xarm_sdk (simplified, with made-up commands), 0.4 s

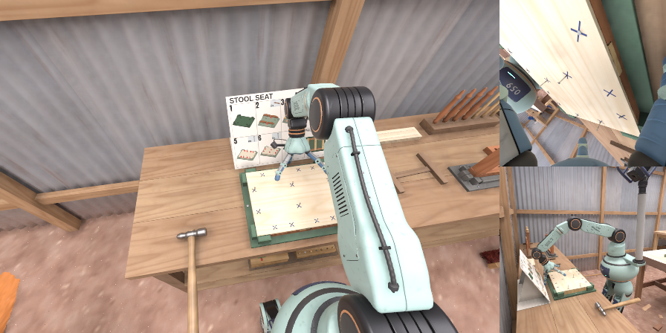R 477 -67 843, -58 1 -82, 40 -87 -29, 142, tips 0 -109 127, 96 56 128, -95 55 129. Base. Head -10 54. Camera 41 198 1551, 58 -10 -81, -17 -99 0
arm.set_servo_cartesian([477.2, -67.2, 843.3, -160.3, 30.0, 35.0])
arm.set_gripper_position(850)
arm.move_thumb(0.0, -109.3, 127.1)
arm.move_index(96.2, 55.8, 127.9)
arm.move_middle(-95.4, 54.8, 129.0)
base.move(0.0, 0.0, 0.0)
head.move(-9.7, 54.3)

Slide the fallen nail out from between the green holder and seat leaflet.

arm.set_servo_cartesian([478.2, -75.9, 842.2, -160.2, 30.2, 35.1])
arm.move_index(97.9, 57.0, 125.9)
arm.move_middle(-95.1, 55.1, 128.6)
base.move(-0.1, 0.0, 0.0)
